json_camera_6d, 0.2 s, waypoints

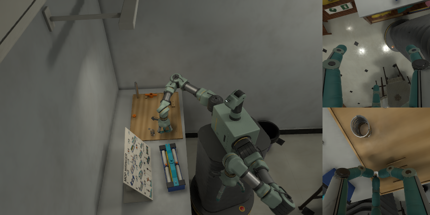R 27 185 2027, 6 71 70, 78 -47 41, 12, tips 0 -15 132, 12 7 132, -12 6 132. L 346 423 1381, 6 70 71, -30 -66 68, 142, tips 0 82 147, 71 -41 147, -71 -41 147. Base. Camera 1624, -6 -70 -71
{"right": {"position": [0.027, 0.185, 2.027], "rotation": [-0.617, -0.529, 0.583, 0.785, -0.469, 0.405], "gripper": 0.012, "thumb": [0.000, -0.015, 0.132], "index": [0.012, 0.007, 0.132], "middle": [-0.012, 0.006, 0.132]}, "left": {"position": [0.346, 0.423, 1.381], "rotation": [-0.951, 0.255, -0.175, -0.304, -0.664, 0.683], "gripper": 0.142, "thumb": [0.000, 0.082, 0.147], "index": [0.071, -0.041, 0.147], "middle": [-0.071, -0.041, 0.147]}, "base": [0.000, 0.000, 0.000]}

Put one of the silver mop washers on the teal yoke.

{"right": {"position": [0.026, 0.188, 2.020], "rotation": [-0.627, -0.523, 0.578, 0.777, -0.477, 0.412], "gripper": 0.000, "thumb": [0.000, -0.012, 0.130], "index": [0.009, 0.005, 0.130], "middle": [-0.007, 0.004, 0.129]}, "left": {"position": [0.346, 0.422, 1.381], "rotation": [-0.951, 0.255, -0.175, -0.304, -0.664, 0.683], "gripper": 0.142, "thumb": [0.000, 0.082, 0.147], "index": [0.071, -0.041, 0.147], "middle": [-0.071, -0.041, 0.147]}, "base": [0.000, 0.000, 0.000]}
